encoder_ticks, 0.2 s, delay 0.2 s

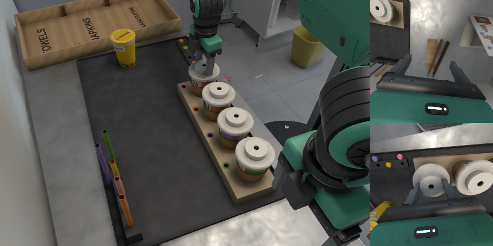R joints 82 39 -91 124 -99 88 -100, 444 -119 898, 0 0 -100, -10 100 0, 56. L joints 101 69 -84 99 97 -106 30, 548 452 1097, 0 -1 -100, 1 100 -1, 99. Torso joints 610. Camera 764 569 1516, -22 -61 -76, -94 35 -1
2979,2493,1008,3460,921,3051,907,56,3202,2833,1093,3169,3151,845,2393,99,610

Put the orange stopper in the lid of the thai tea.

2982,2493,1011,3460,925,3054,907,69,3202,2833,1093,3169,3151,845,2393,99,610
